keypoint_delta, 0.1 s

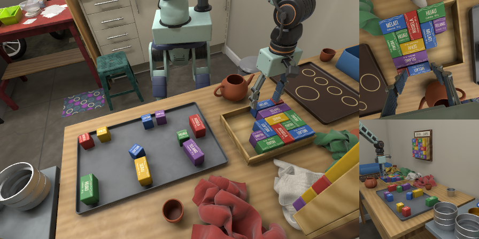R 251 479 485, 1 100 -1, -95 0 -32, 76. Camera 1352, -6 75 65, 100 8 0

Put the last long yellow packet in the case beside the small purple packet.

R494484497
